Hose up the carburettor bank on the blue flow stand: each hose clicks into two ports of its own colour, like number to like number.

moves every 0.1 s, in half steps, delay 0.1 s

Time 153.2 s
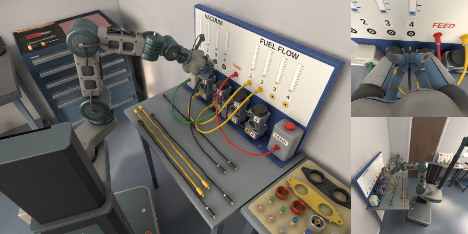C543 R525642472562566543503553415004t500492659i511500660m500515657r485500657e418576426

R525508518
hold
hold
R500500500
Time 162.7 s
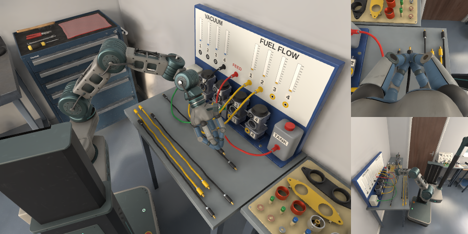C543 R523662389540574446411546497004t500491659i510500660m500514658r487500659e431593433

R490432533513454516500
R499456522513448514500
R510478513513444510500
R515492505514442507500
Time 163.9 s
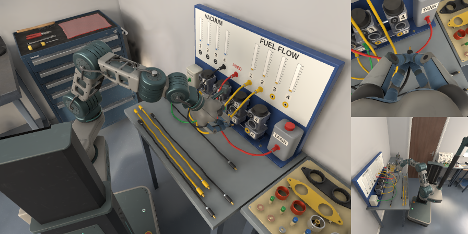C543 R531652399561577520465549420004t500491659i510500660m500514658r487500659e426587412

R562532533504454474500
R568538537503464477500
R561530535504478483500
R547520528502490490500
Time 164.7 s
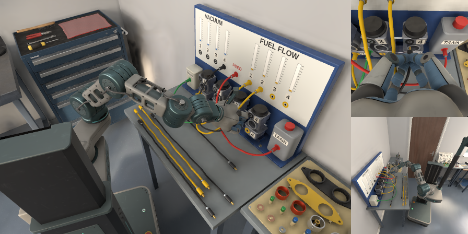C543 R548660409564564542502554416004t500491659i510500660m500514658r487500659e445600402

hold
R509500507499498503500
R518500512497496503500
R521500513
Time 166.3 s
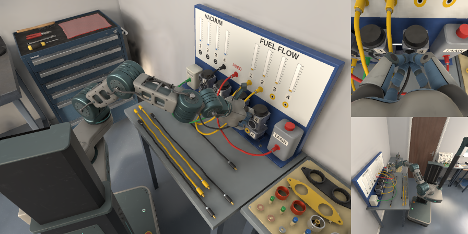C543 R554660414562566542501553415004t500491659i510500660m500514658r487500659e451602403

R519498520
Rm500489495
hold
R517500519i487500493
R507500510t500503497i493500495m500494497r507500496
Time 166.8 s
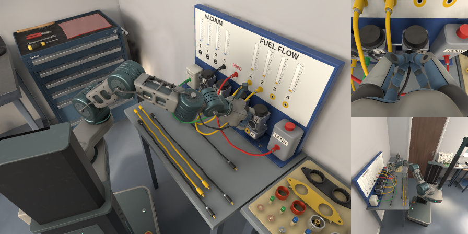C543 R555660414561567542500553415005t500491659i510500660m500515658r486500659e451602403

R497500499t500493498i505500497m500502499r498500498
R497496497t500486499i512500498m500508500r491500499
R497492497i512500499m500509500r490500499
R488480492t500492500m500508500
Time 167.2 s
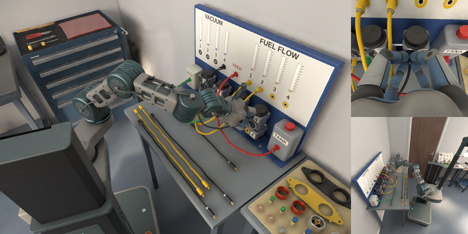C543 R554659414562566543502553415019t500482658i517500658m500519658r482500658e450601403

R479470485498498501500m500503500r497500500
R458464472493486503500e484486483
R438468467486474508500e489486474
R421478492479462511500e487484486
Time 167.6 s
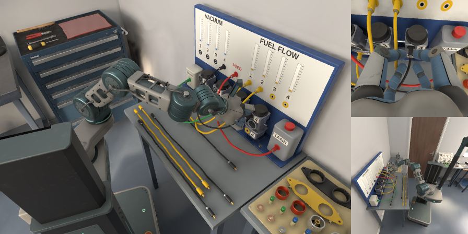C543 R548653410559568544507550414028t500477657i523500658m500524658r476500657e448599401

R407492533475456513500
R401500568476456510500
R402500581478460509500
R403500583480462509500
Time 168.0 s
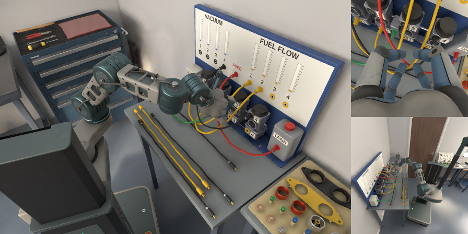C543 R528652417541579546530536412028t500477657i523500658m500524658r477500657e442594403

R405500584482464510500
R406500586484464509500e450484545
R404500586487462510500
R403500584489462509500
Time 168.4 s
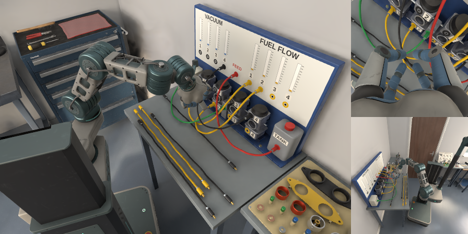C543 R507652434525586544551527418028t500477657i523500658m500524658r477500657e429590413

R407500583491464508500
R406500586491462508500
R405500584493462509500
R407500583495462509500
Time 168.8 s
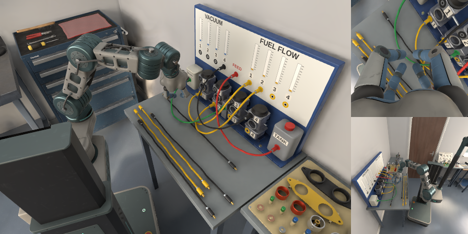C543 R486652451508590542570525433028t500477657i523500658m500524658r477500657e418586421

R409504582498460510500e477498527
R410514584505458513500e494506522
R419526580515456515500e512504519
R439546565529458516500e538508508
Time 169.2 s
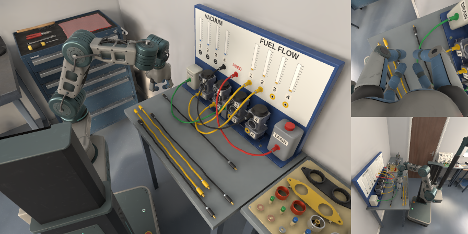C543 R466654468489590542584531456028t500477657i523500658m500524658r477500657e413585427

R460564549540464518500e565520494
R474580541542472517500e576536490
R480588539536480513500e566548492
R484584533523490508500e542546497
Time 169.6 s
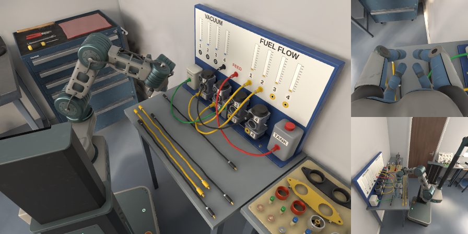C543 R456667479467574558587548488028t500477657i523500658m500524658r477500657e423589428

R489574520e518540501
R495566509
R502560506
R519542509
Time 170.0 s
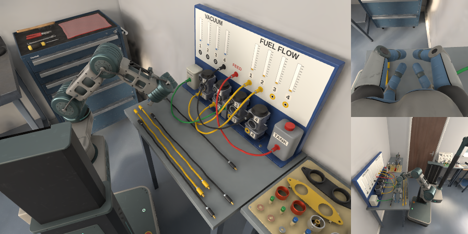C543 R454684483463569562586551494028t500477657i523500658m500524658r477500657e431600428

R533522516
R539506520
R540500522
R542500521
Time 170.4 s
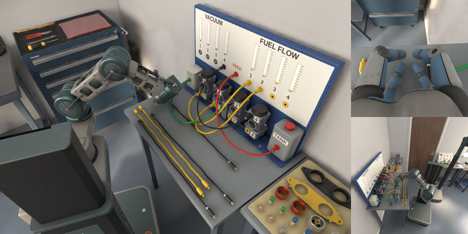C543 R461687488463570562586551494028t500477657i523500658m500524658r477500657e438603431

R542500521
R540500522
R540500522
R540500522
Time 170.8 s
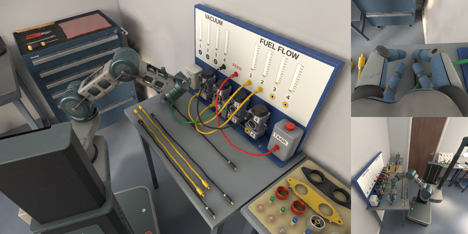C543 R469687492463570562586551494028t500477657i523500658m500524658r477500657e444606432

R534500518
R505498502
R477498488
R475498487
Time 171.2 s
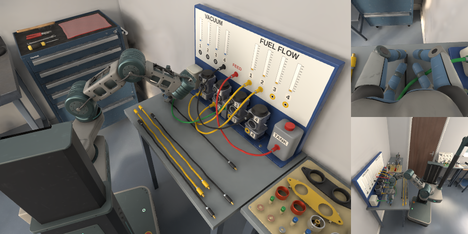C543 R473687494463570562586551493028t500477657i523500658m500523658r477500657e449608434

hold
R500502500
hold
hold
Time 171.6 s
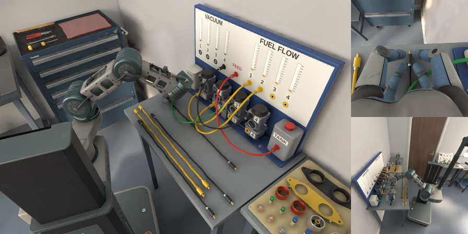C543 R471687493464569562586551493028t500477657i523500658m500523658r477500657e446606433

hold
R502512499500498500500
R503524501500496500500
R503530501
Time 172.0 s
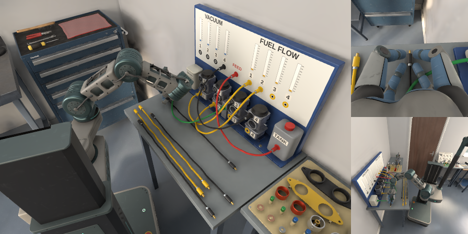C543 R471689493463570562586551494028t500477657i523500658m500523658r477500657e447607433

R500526500
R499516498
Rt500505500i494500500m500497501r503500501
hold
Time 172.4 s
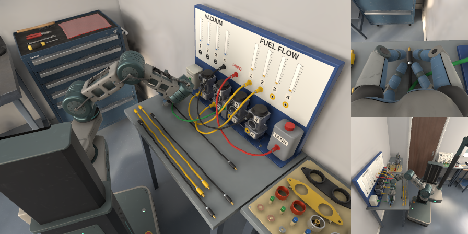C543 R471692493463569562586550496024t500477657i523500658m500520656r480500656e448610433

Rt500505500i494500499m500498501r502500501
Rt500505500i494500499m500497501r502500501
Rt500505500i494500500m500497501r503500501
R496504502t500505500m500497501r503500501
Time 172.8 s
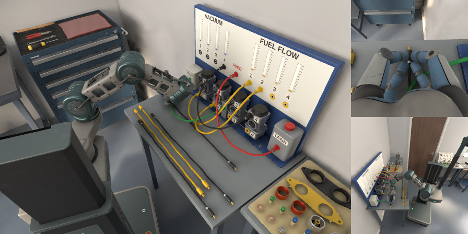C543 R471693493463570561586550495012t500485658i515500657m500516657r484500657e449610433

Rt500505500i495500500m500496500r504500500e496512502
Rt500505500i495500500m500499500r503500500
Rt500506500i494500500r500500499
Rt500506499i494500499r500500499
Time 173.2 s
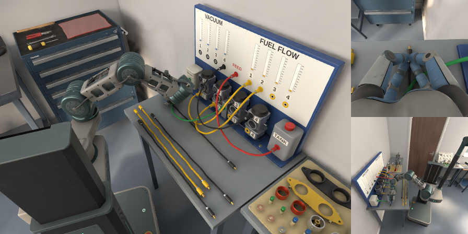C543 R471693493463570561586550495007t500489659i511500659m500515658r485500658e448611433

Rt500507499i492500499
Rt500508498i491500498
Rt500505498i494500498m500498500r501500500
Rt500510495i486500493m500490496r510500496
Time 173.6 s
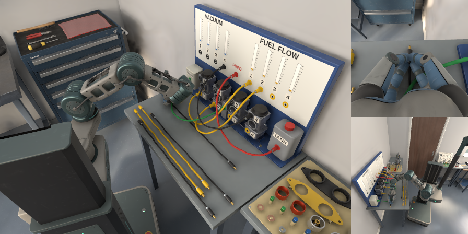C543 R471693493463570561586550495006t500490660i510500661m500515658r485500657e448611433

Ri486500492
hold
hold
hold
Rt500509495
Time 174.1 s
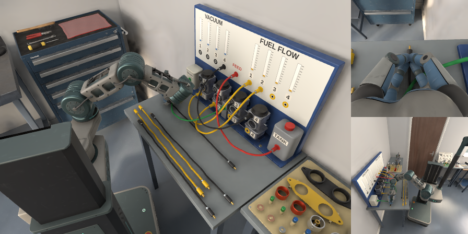C543 R471693493463570561586551495003t500492659i509500659m500514658r486500658e448611433

hold
R487498495
R470488485
R455478476
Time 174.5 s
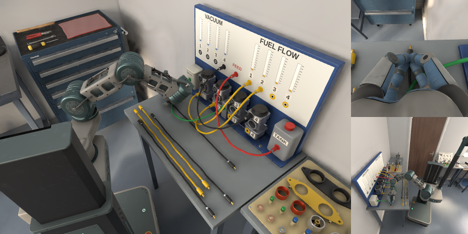C543 R469692491463570561586551495004t500491659i510500660m500514658r486500658e445609433

R449472472
R445472473500494500500
R440476476500484500500
R439482463498486501500
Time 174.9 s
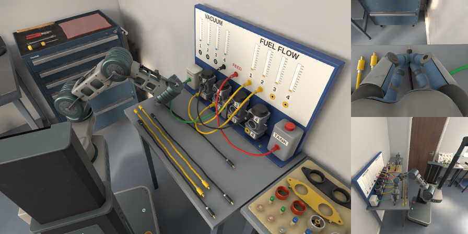C543 R459687486461570561586550497004t500491659i510500660m500514658r486500658e438604430

R445482436496500500500
R453476416497516499500
R465472406497528499500
R475466406498536501500
